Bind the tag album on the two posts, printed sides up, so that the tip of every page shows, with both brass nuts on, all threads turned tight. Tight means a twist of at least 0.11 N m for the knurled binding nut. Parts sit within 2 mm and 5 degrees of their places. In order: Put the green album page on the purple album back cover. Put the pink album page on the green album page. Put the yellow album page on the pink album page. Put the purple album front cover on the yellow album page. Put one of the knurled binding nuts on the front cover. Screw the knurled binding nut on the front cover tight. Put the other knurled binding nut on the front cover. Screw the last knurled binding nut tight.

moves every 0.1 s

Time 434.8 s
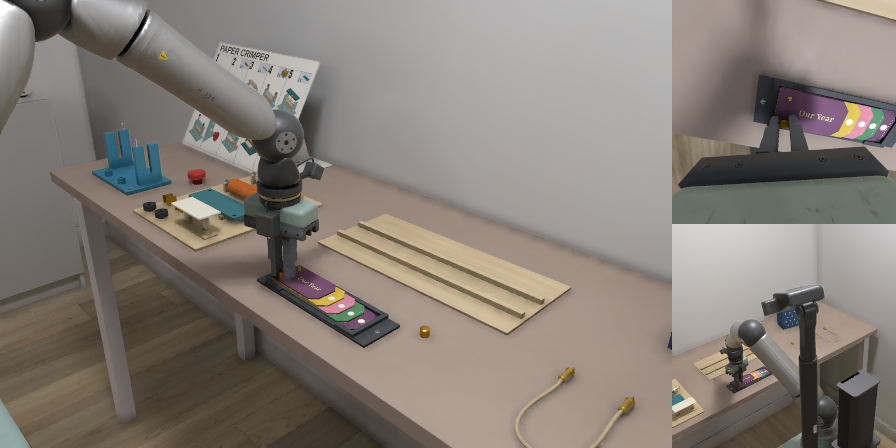C525 R478623468500600500581500441014e412513433

R500501500500534500500
hold
hold
hold
R501500500500500500510
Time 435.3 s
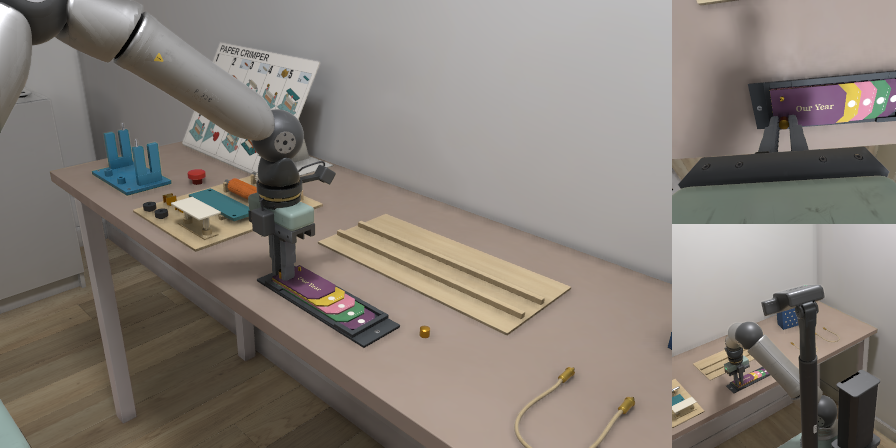C525 R478623468500600500567500426014e410514435

R500500500500500500509
hold
R500500500
R500500500500486500500
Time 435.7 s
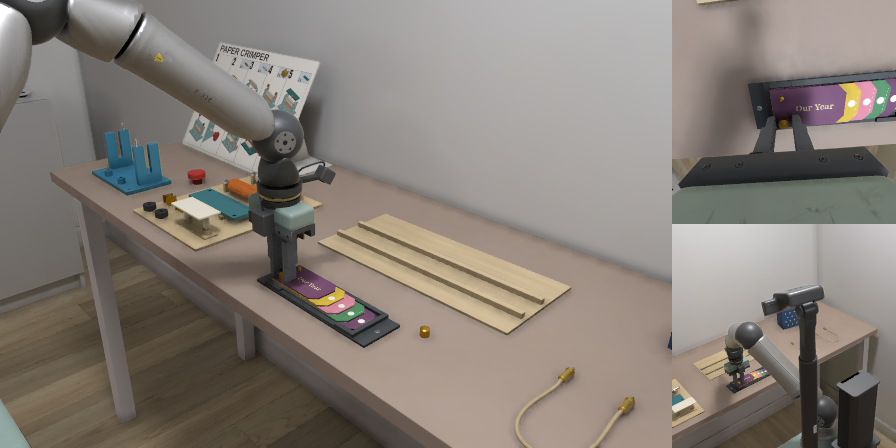C525 R478623468500600500567500426023e410514435

R500500500500463500500
R500500500500447500500
R500500500500442500500
R500500500500441500500
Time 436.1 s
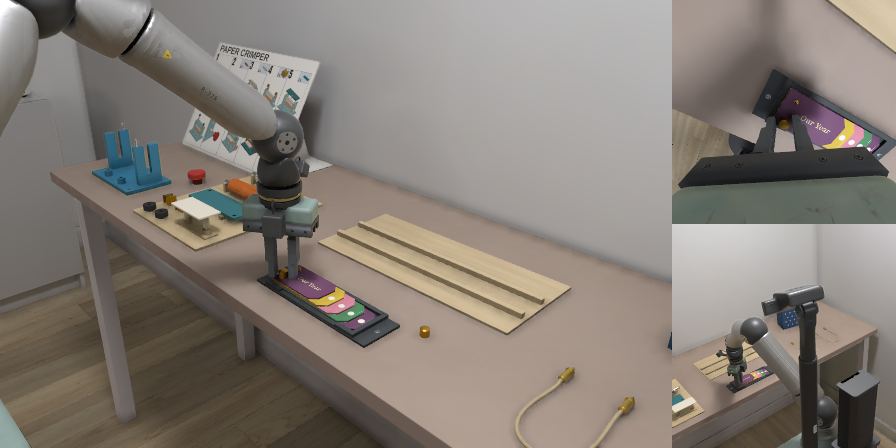C525 R478623468500600500599500488023e415512430

R501500500500441500500
R500500500500441501500
R500500500500442501500
R500499500500442500500
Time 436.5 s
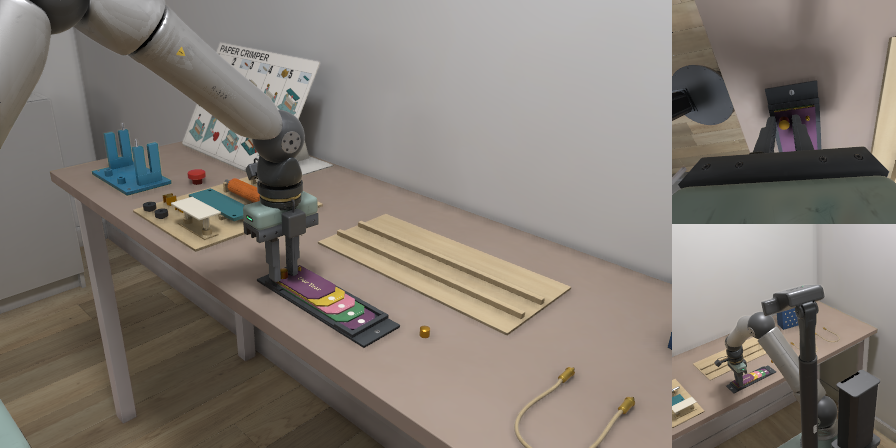C525 R478623468500600500579501562023e421510424

R500500500501441500500
R500500500500441500500
R500500500500442500500
R500500500500442500500
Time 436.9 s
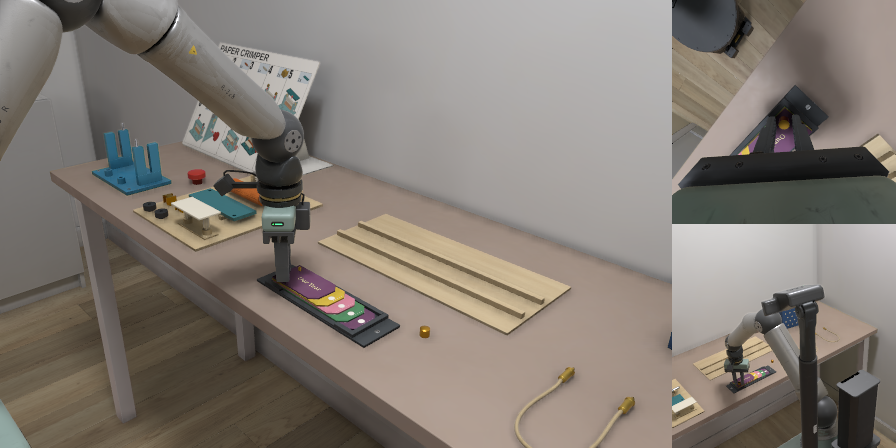C525 R478623468500600500501500600023e427509418

R500500499500441500500
R500500500500441500500
R500500500500442500500
R500500500500442500500
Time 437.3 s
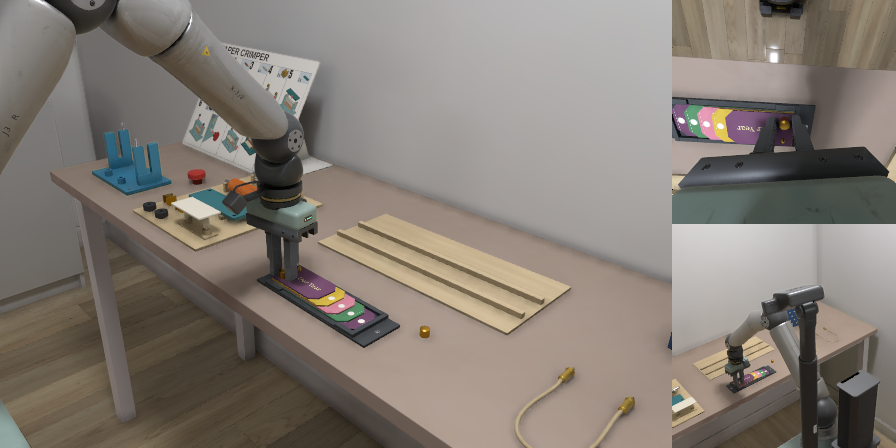C525 R478623468500600500416500554023e433509413

R500500500500441500500
R500500500500441500500
R500500500500441500500e518504486
R500500500500441500500
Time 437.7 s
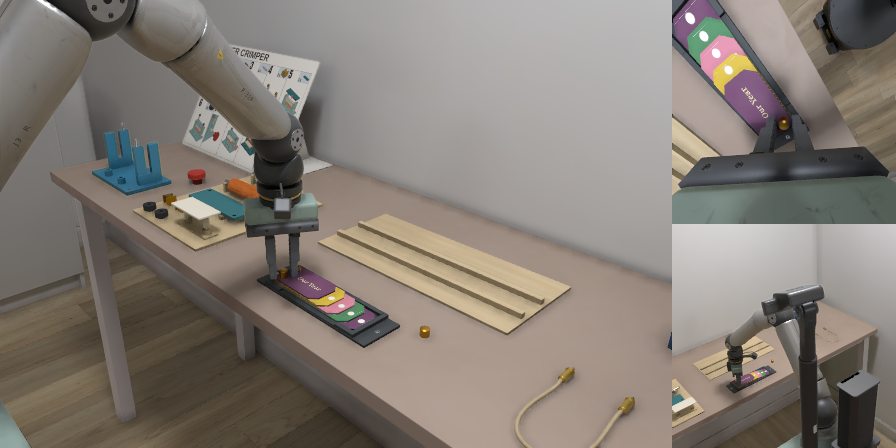C525 R478623468500600500405500468023e439510407

R501500500500442500500
R500500500500442500500
R500501500500441500500
R500500500500441500500
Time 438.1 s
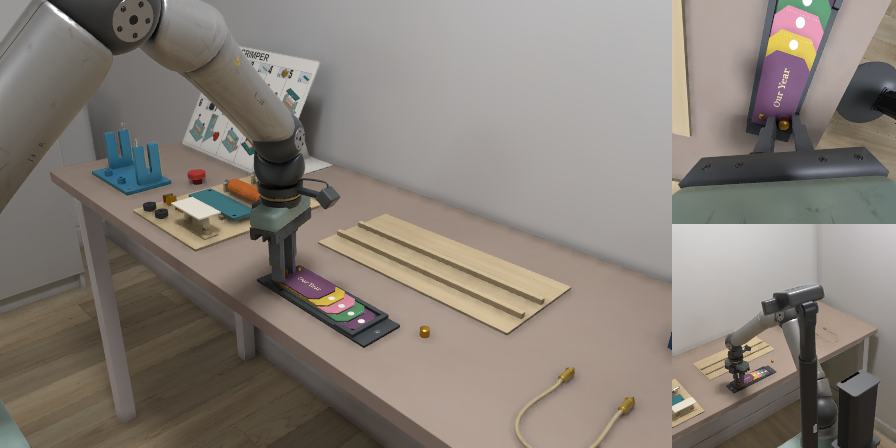C525 R478623468500600500466500406023e446512401

R500500500500442500500
R500500500500444500500
R500500500500448500500
R500500500500460500500
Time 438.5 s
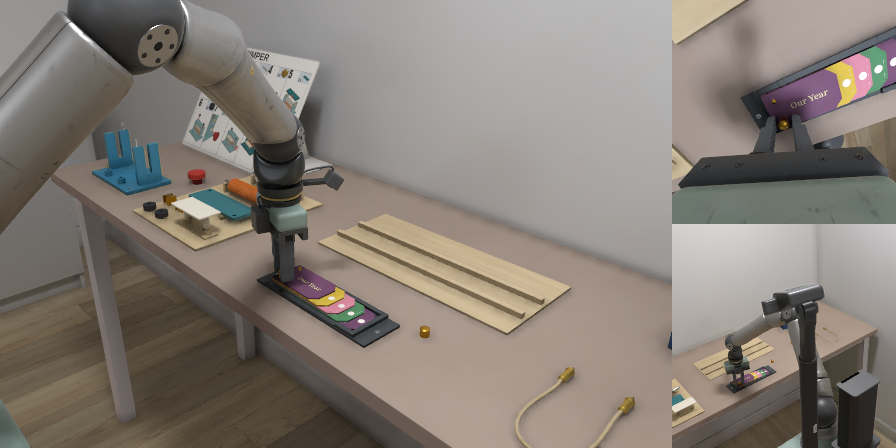C525 R478623468500600500540500408023e452516396

R500501500500476500500
R500501500500489500477
R499500500500496500500
hold
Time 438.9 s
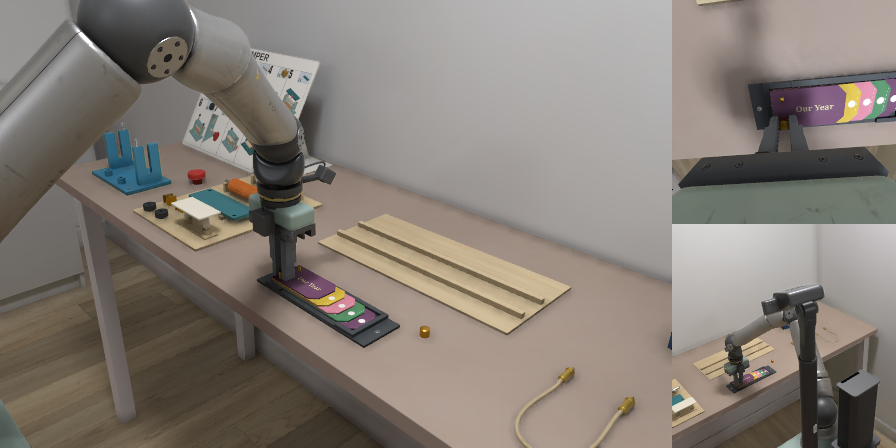C525 R478623468500600500568500426014e454517395

hold
R501500500500514500500
R501500500500538500500
R500500500500554500500
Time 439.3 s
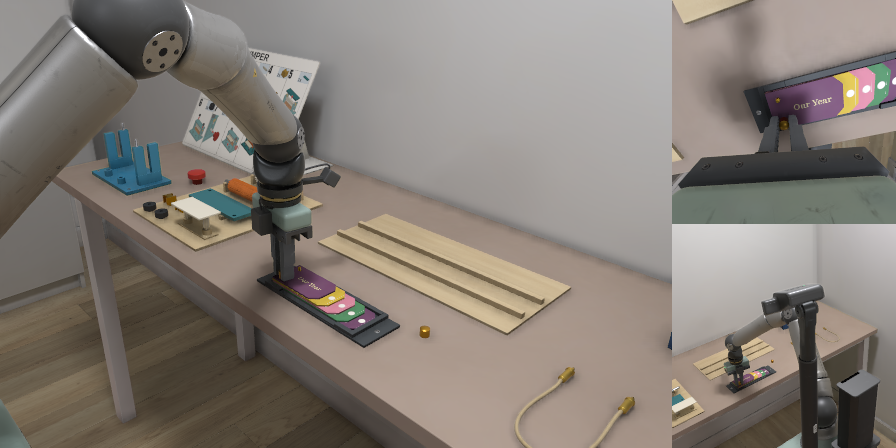C525 R478623468500600500546500411014e452516397

R500500499500558500500
R500500500500558500500
R500500500500558500500
R500500500500559500500
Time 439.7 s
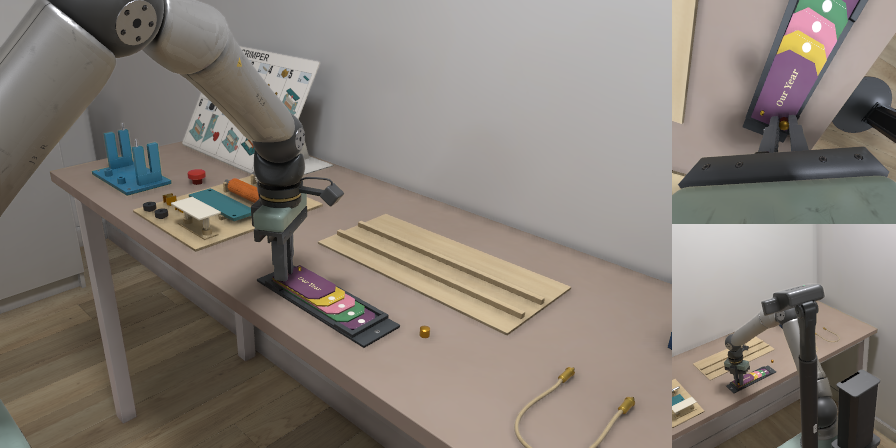C525 R478623468500600500460500408014e445512402

R500500500500559500500
R500500500500558500500
R500500500500559500500
R500500500500559500500
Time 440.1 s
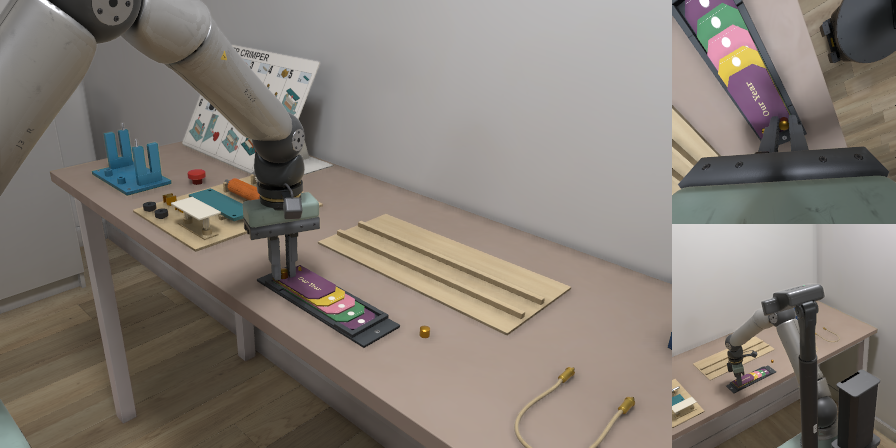C525 R478623468500600500403500475014e439510408

R500500500500559500500
R500500500500559500500
R500500500500558500500
R500500500500558500500
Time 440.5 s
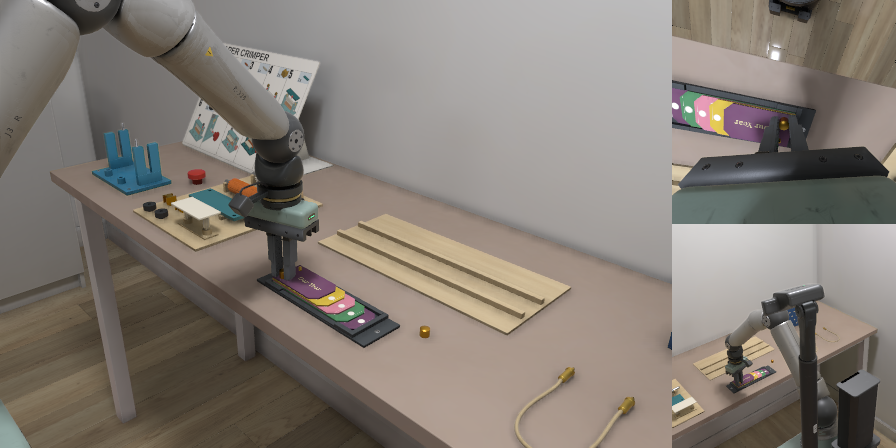C525 R478623468500600500420500560014e432509413

R500500500500559500500
R500500500500559500500
R501500499500558500500
R501500499500558500500
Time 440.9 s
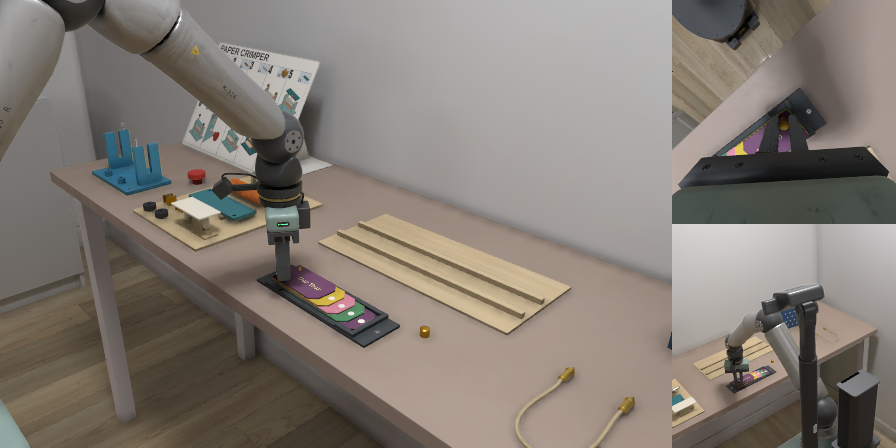C525 R478623468500600500496500600014e426508419

R501500499500559500500
R501501499500559500500
R501501499499559500500
R501501499499559500500
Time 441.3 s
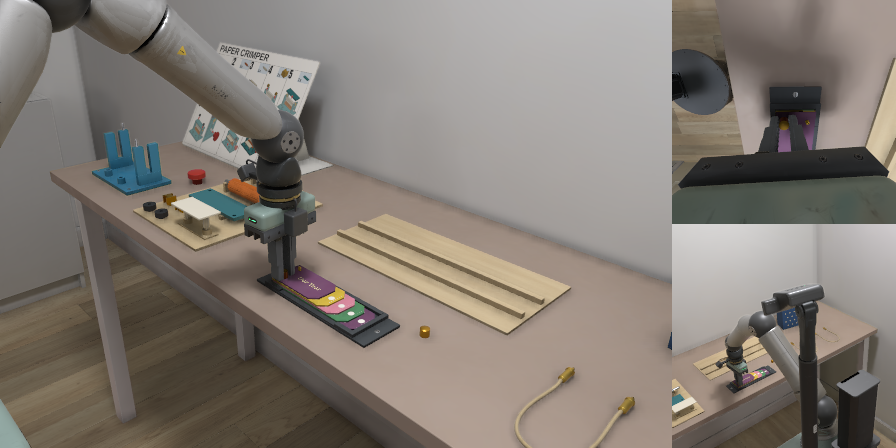C525 R478623468500600500576500565014e421510425

R501500499500559500500
R500500499500558500500
R500501499500558500500
R500501499499555500500e490506511
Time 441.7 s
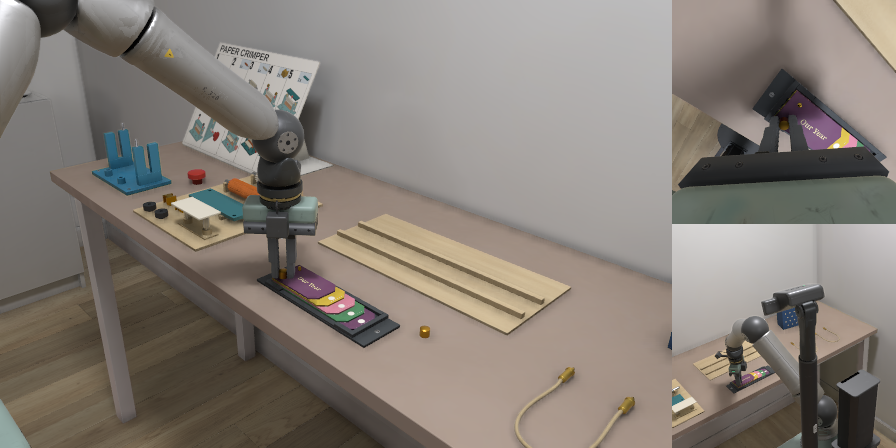C525 R478623468500600500598500482014e414512431

R500501499500549500500
R500500499500542500500
R500501499500536500500
R500501499500531501500e487510515
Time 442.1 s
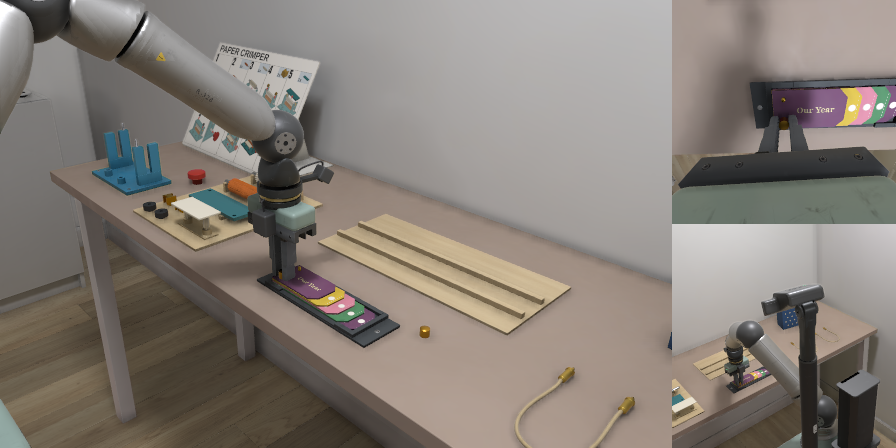C525 R478623468500600500567500426014e411514434

R500501499500527501500e483514520
R500500500499519500500
R500500500499509500500e493506508
R500500499500503500500
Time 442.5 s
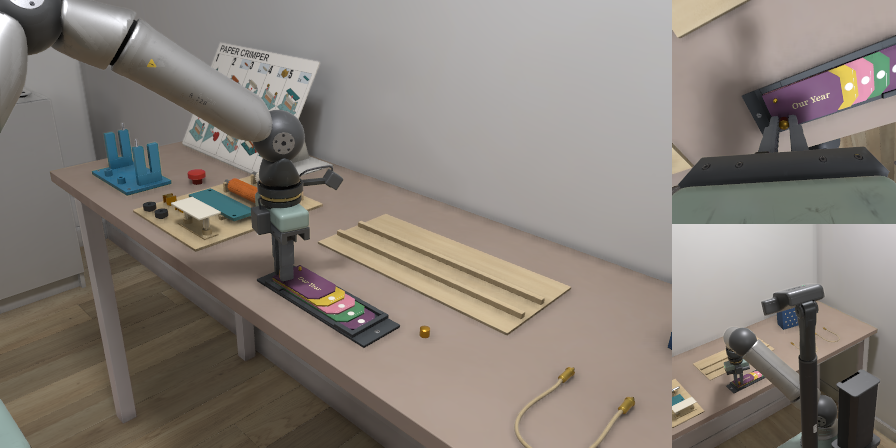C525 R478623468500600500545500411014e405518440

hold
R500500499
R500500499500501500510
R500500499500501500509
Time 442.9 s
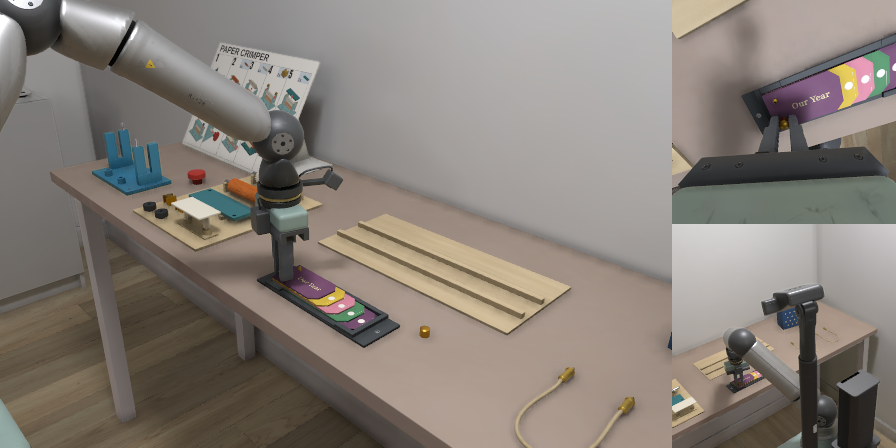C525 R478623468500600500544500410024e405518440

R500500500
hold
hold
hold
R500495500
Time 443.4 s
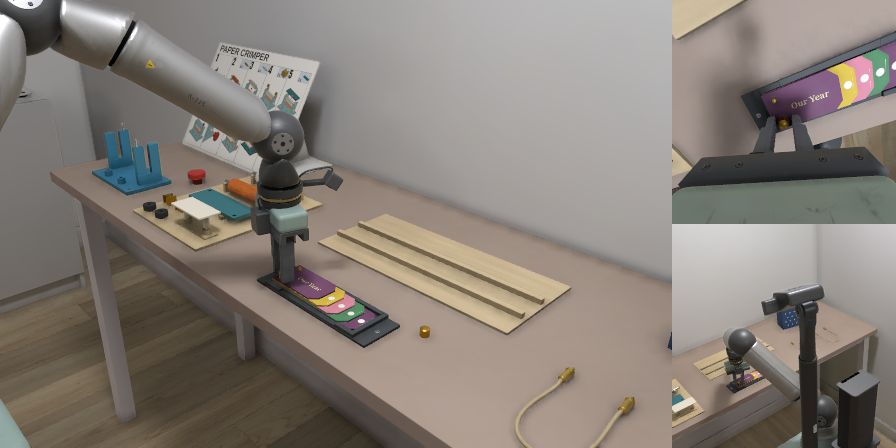C525 R478623468500600500543500410023e405518440

R500488500e493500501
R500481500e489501502
R500479500499498500500e488500502
R504481497500491500500e494499501
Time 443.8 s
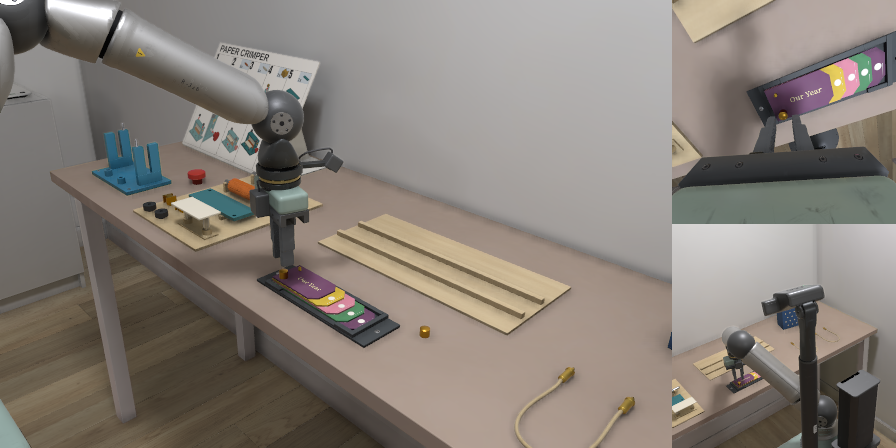C525 R478615468500600500546500411023e401518441

R509487495500483500500e504497497
R515492491500473500500e514494492
R519494488500465500500
R521497486500460500500
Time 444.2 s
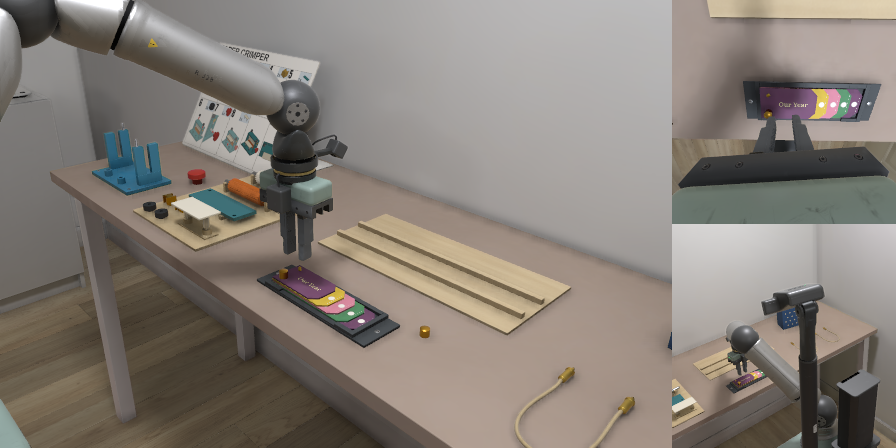C525 R485611464500600500580500440023e406515438

R522498486500458500500e527492482
R522499486500458500500
R523499485500458500509
R522500486500457500500
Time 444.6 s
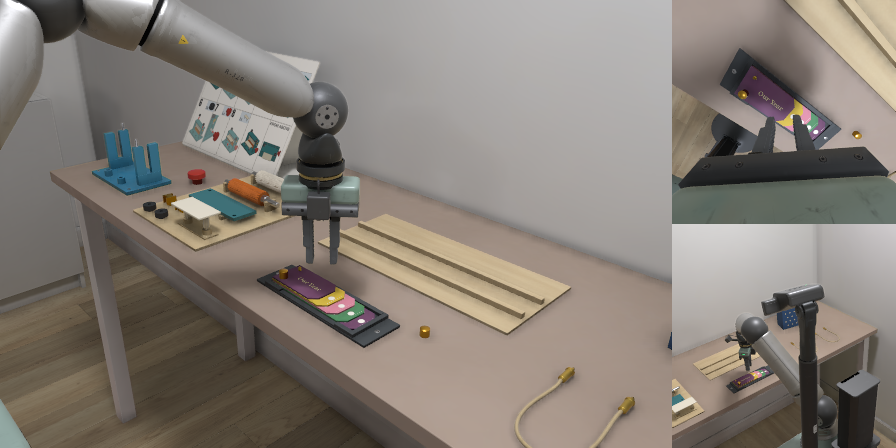C525 R495611457500600500600500500032e417513431

R522501486500457500500
R522501486500458500500
R522501486500458500500
R522501486500458500500
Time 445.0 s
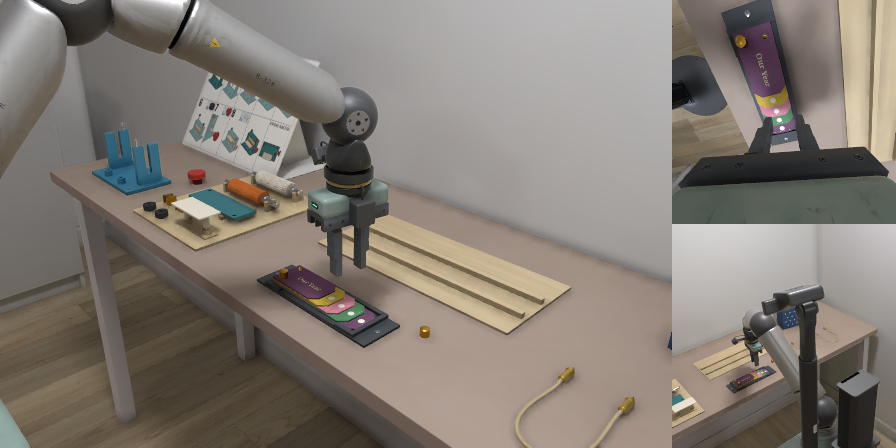C525 R505611451500600500579500561032e427513424

R522502486500458500500
R522503486500458500500
R522503486500457500500
R522503486500457500500
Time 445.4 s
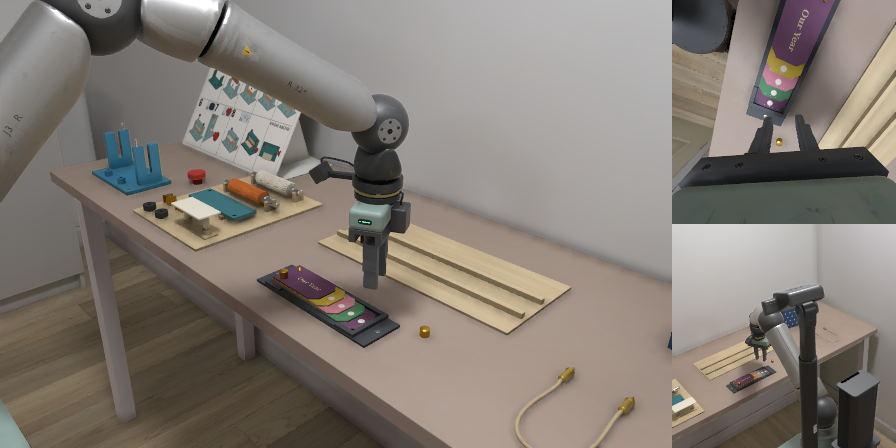C525 R515612445500600500526500596032e437514418

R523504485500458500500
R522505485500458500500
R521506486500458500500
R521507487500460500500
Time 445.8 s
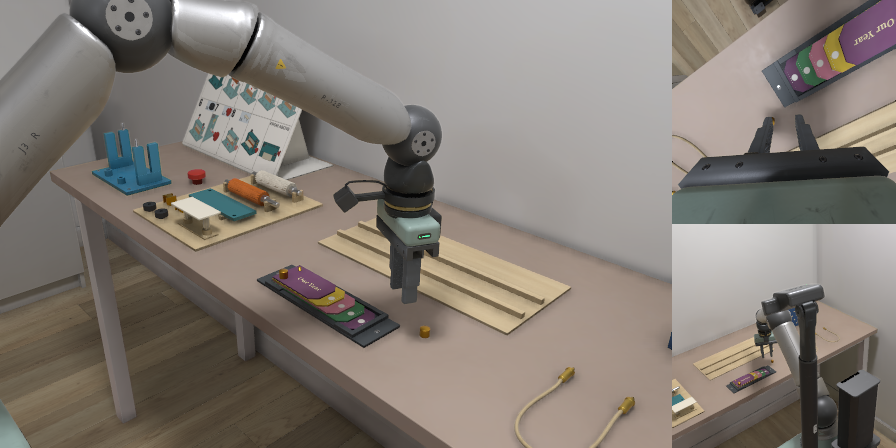C525 R523614439500600500471500596032e446518412

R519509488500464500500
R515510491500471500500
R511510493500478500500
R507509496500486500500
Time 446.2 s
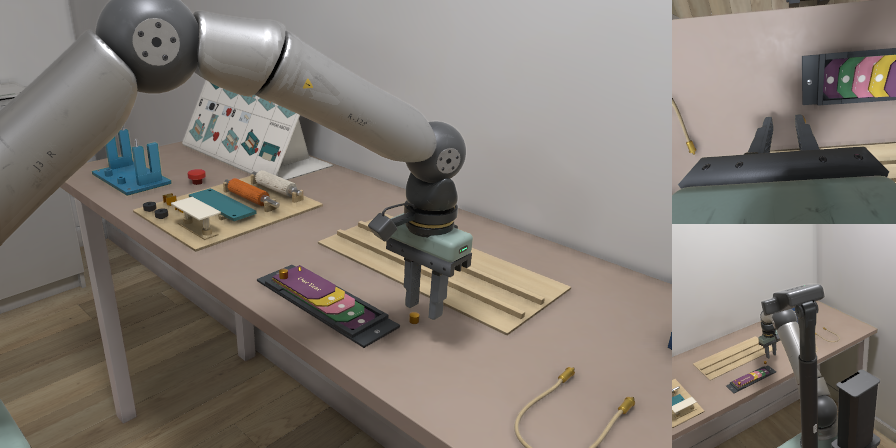C525 R530619435500600500430500571032e453522407

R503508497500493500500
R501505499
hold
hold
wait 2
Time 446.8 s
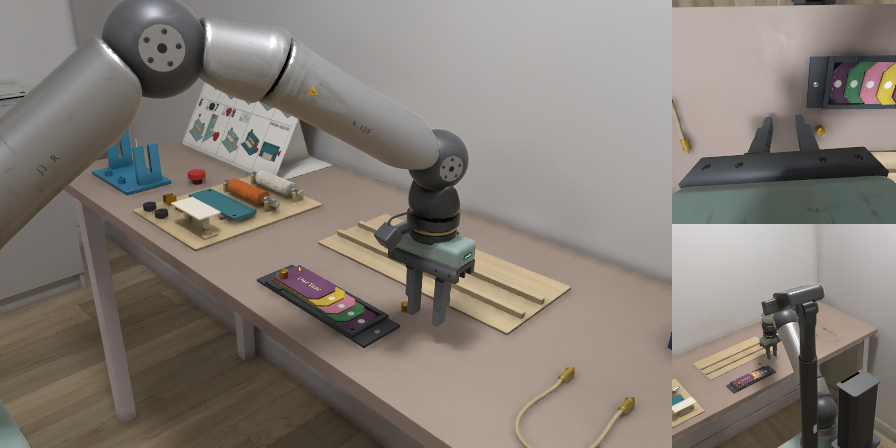C525 R531621434500600500427500568032e454523407

R500495501
R500489501e496497502
R500487501500498500500e495496501
R500489502500495500500e497496499
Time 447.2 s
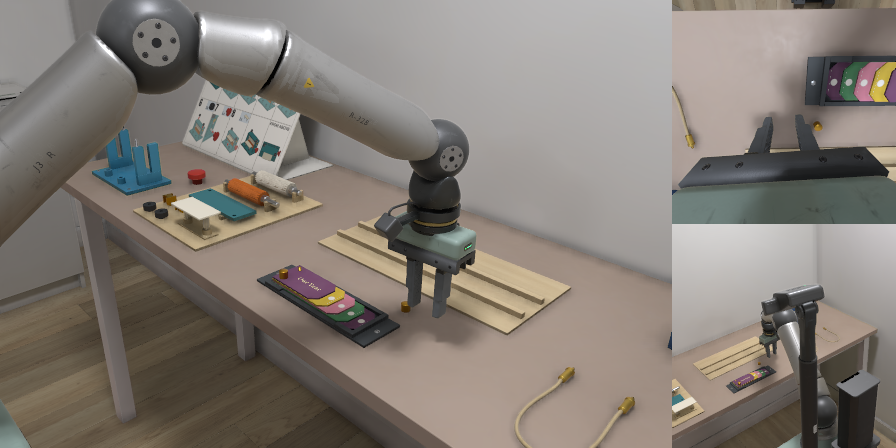C525 R531617435500600500426500568032e453522407

R499492505500487500500e498497498
R497495510500478500500
R495497515500468500500
R495497517500461500500
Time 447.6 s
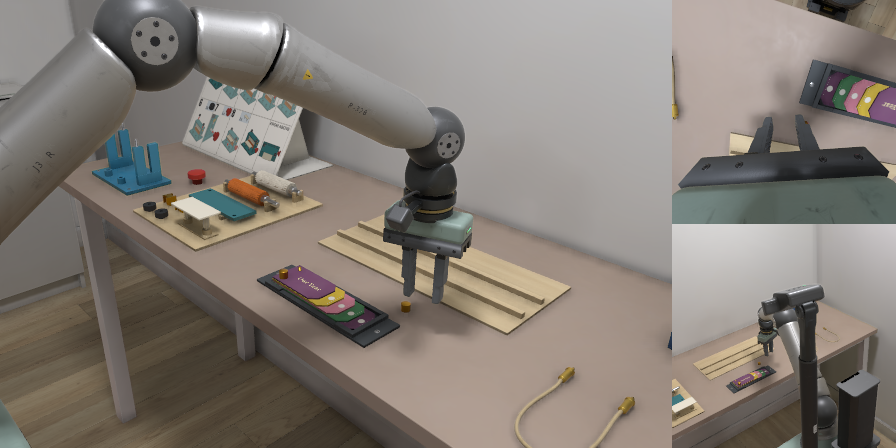C525 R530615439500600500409500541032e453521406

R495498518500459500500
R495500519500458500500
R494503518500460500500
R495506516500464500500
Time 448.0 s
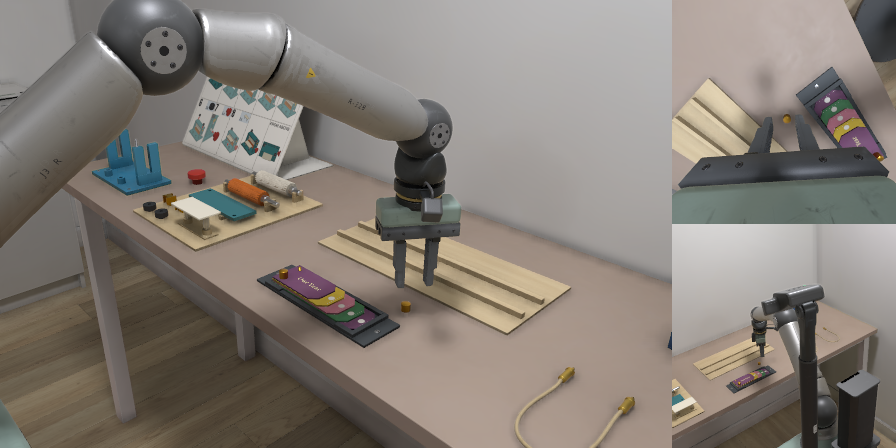C525 R527614447500600500402500479032e454522406

R496511512500472500500
R497514509500479500500
R499513505501488500500
R500510503501495500500
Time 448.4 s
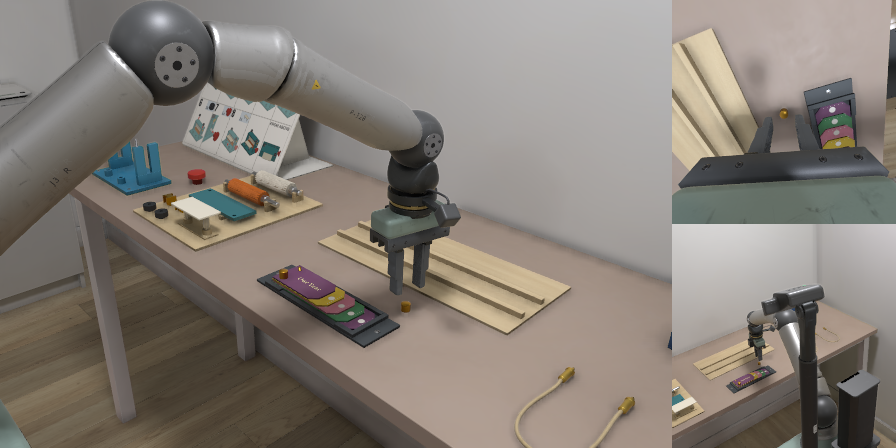C525 R526620451500600500414500448032e456525406

R500505500500499500500
hold
hold
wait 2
R500502501
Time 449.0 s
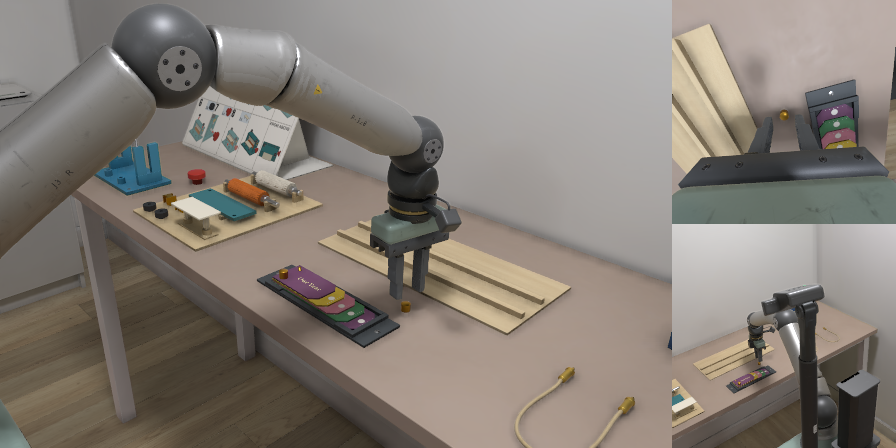C525 R526621451500600500415500447032e457526406

R500505501
R499509500
R499511500
R500512500
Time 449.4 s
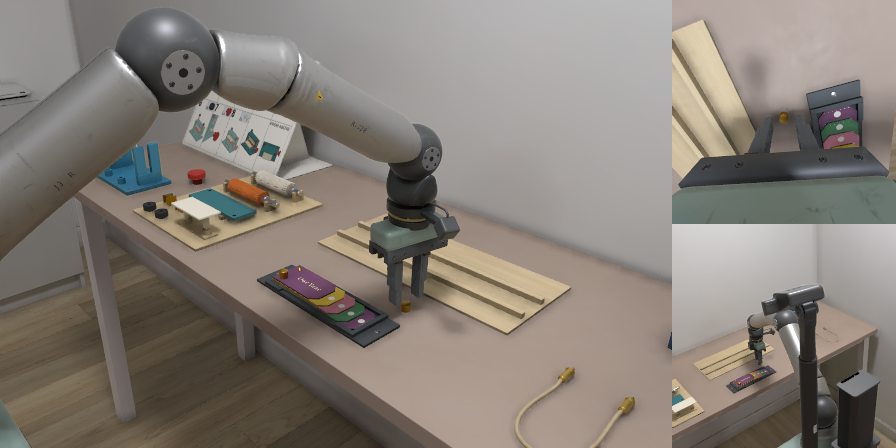C525 R526624451500600500415500448032e457527407

R500511500
R500507500
R500504500
hold
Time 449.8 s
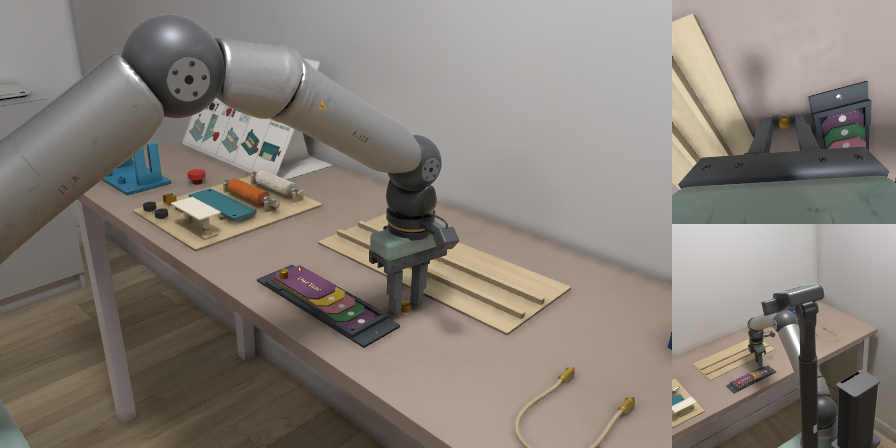C525 R526628451500600500415500448032e458528407

hold
R500500500500500500468
hold
hold
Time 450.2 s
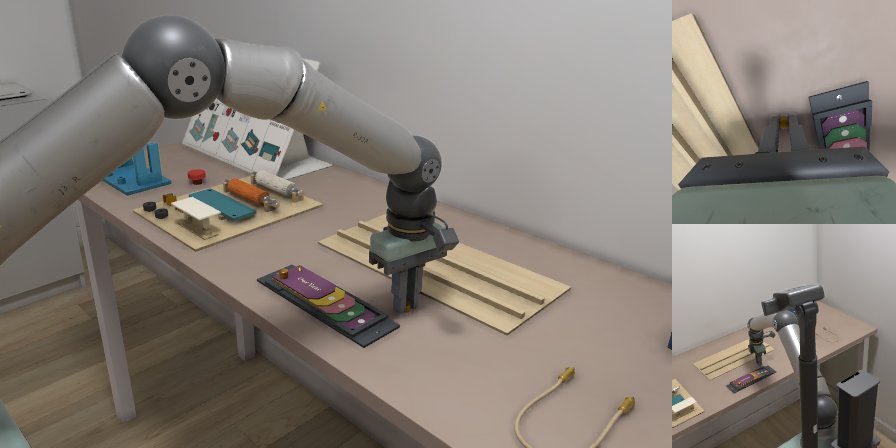C525 R526628451500600500415500448014e458528407

hold
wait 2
R500494500
R500488500
R500480500
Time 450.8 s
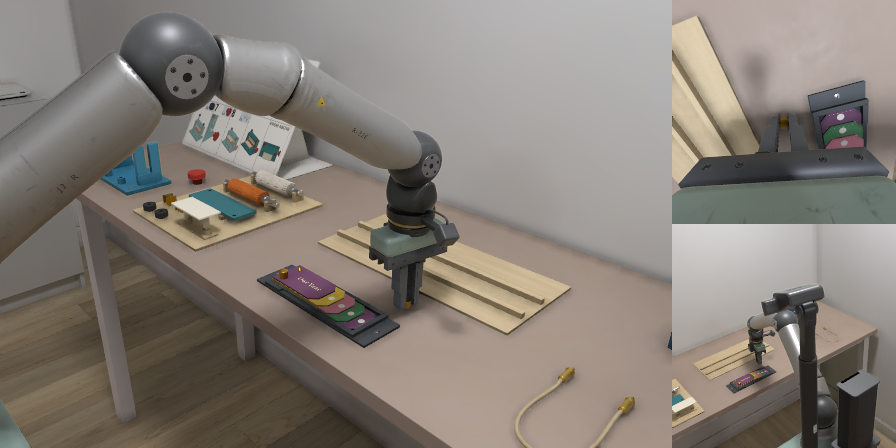C525 R526625451500600500415500448014e458527407

R499477500500498500500
R493479503500491500500
R488484507500481500500
R481489511500471501500
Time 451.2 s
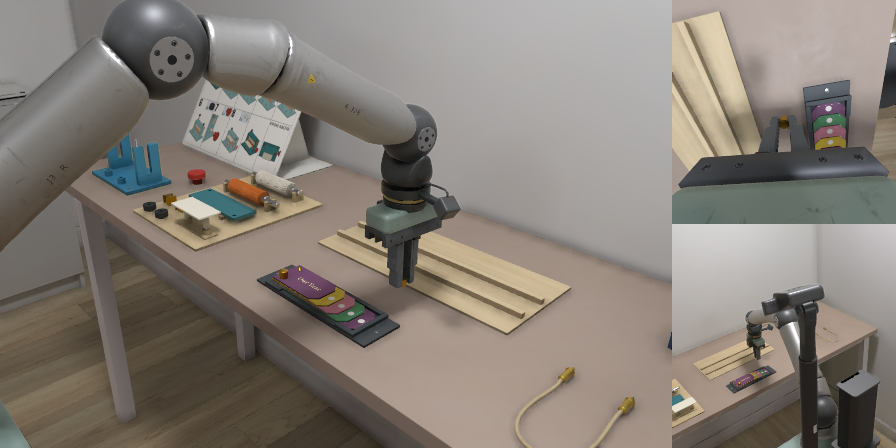C525 R523617453500600500424500435014e455523405

R476492513500464500500
R473495514500460500500
R473496515500459500500
R473498515500458500500
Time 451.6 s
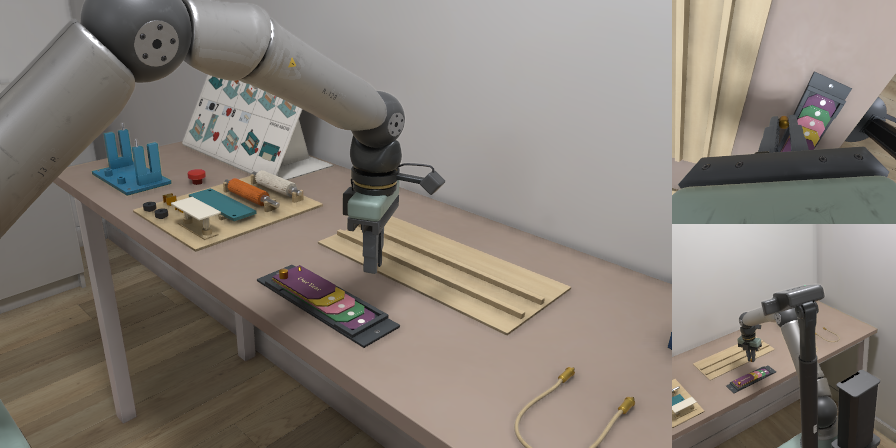C525 R512614459500600500473500404014e451518403

R472499516500458500500
R473500515500459500500
R473500515500459501500
R473501515500458501500e496496501
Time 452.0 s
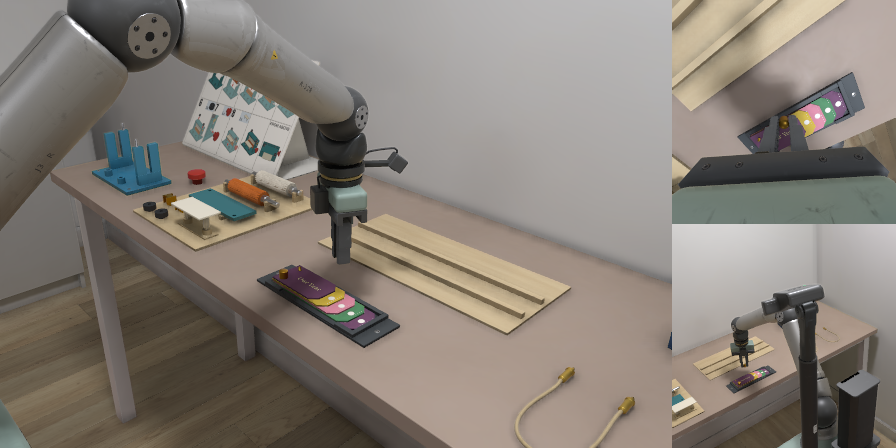C525 R500614466500600500536500407014e449516402

R473503515500459500500e496497501
R474504515500461500500e503501497
R477507512500465500500e512507492
R481510510501471501500e517513489
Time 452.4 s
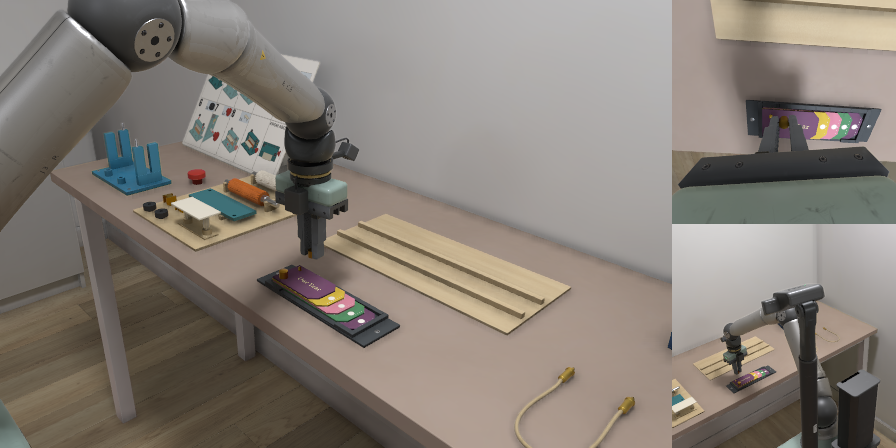C525 R488616472500600499582500443014e451516401

R486511508501478501500e522518487
R492510505500488500500e518516491
R497509502500495500500e510509497
Re504504499
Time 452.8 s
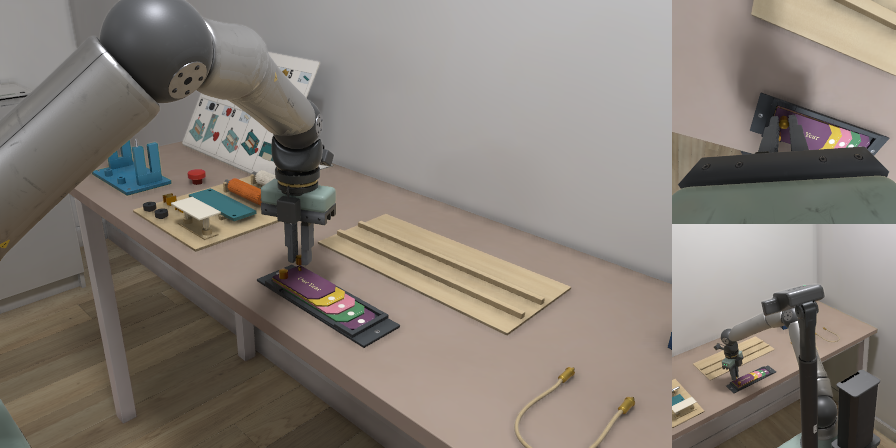C525 R484620474500600500592500462014e458522397

R500502500
hold
hold
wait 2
R500501500e504504497
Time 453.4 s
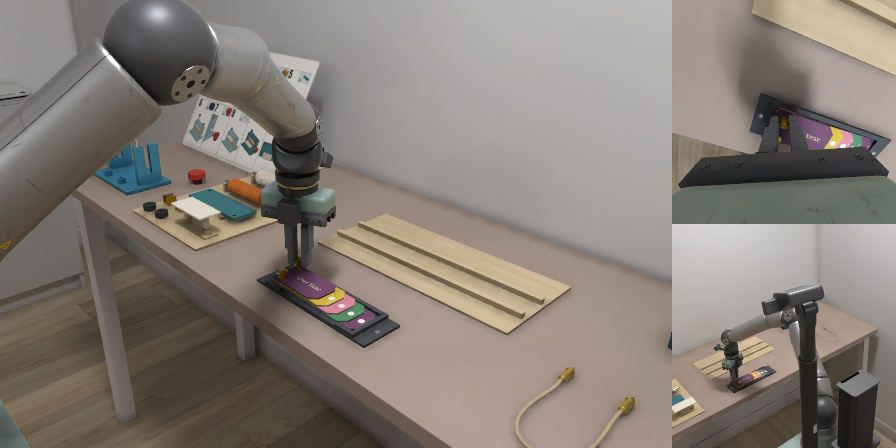C525 R484621474500600500593501462014e458523397

R500503500e506506496
R500504499e506506497
R499503500e504504498
R500503500
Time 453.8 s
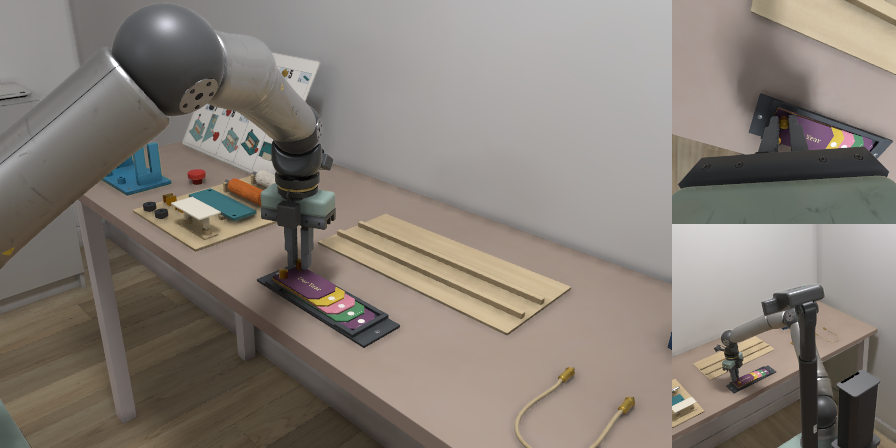C525 R484622474500600500593500462014e460525396

R500502500
hold
R500501500
hold
R500501500500504500500
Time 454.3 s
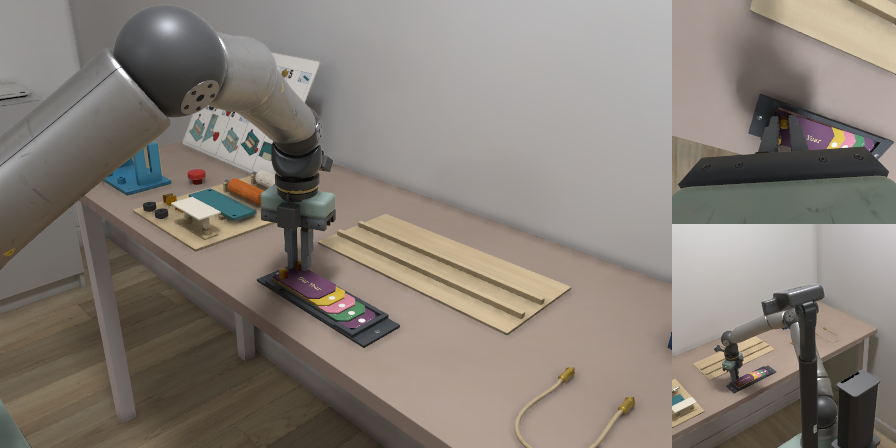C525 R484622474500600500592500462014e461525396

R500501500500524500500
R500501500500547500500
R500501500500557500500
R500501500500559500500
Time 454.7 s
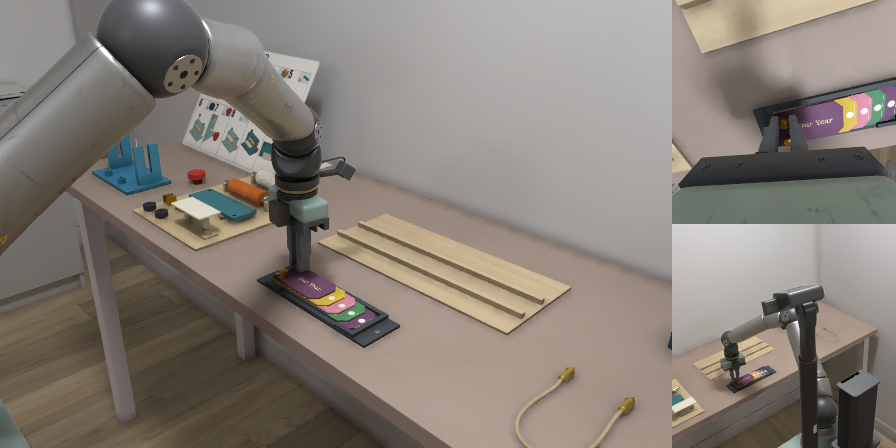C525 R484622474500600500556500417014e456521399

R500501500500559500500
R500501500500559500500
R500501500500558500500
R500501500500558500500
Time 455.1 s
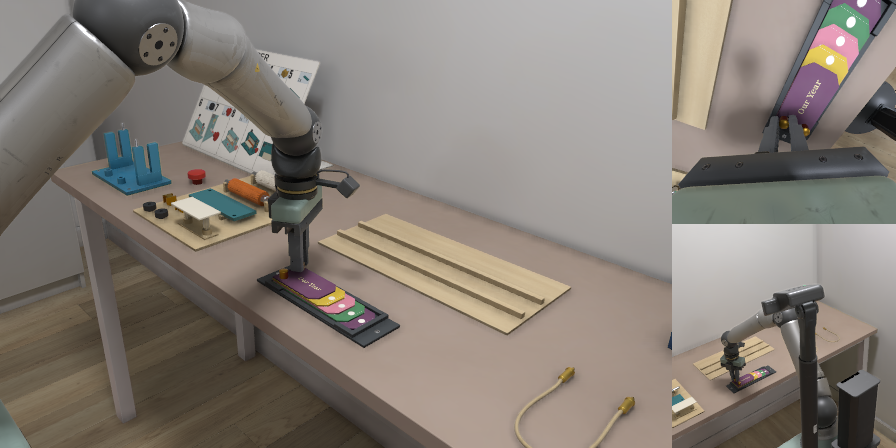C525 R484622474500600500460500408014e450517405

R500501500500559500500
R500501500500559500500
R500501500500559500500
R500501500500559500500
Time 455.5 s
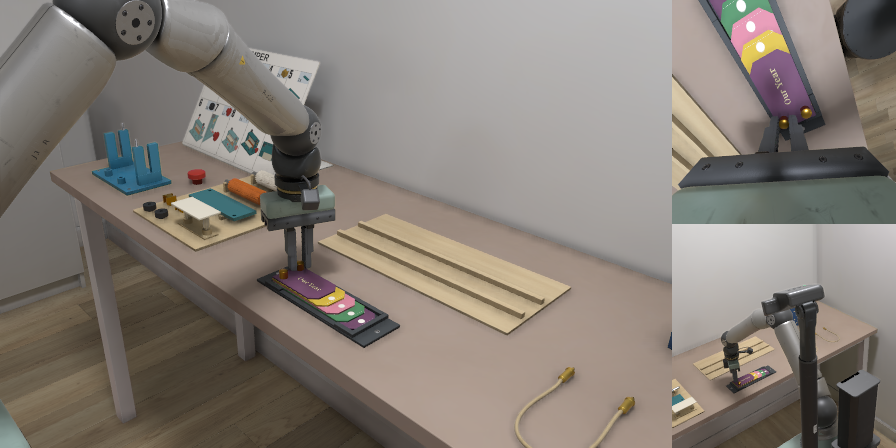C525 R484622474500600500403500475014e443514410

R500501500500558500500
R500501501500559500500
R500501501500559500500
R500501500500558500500
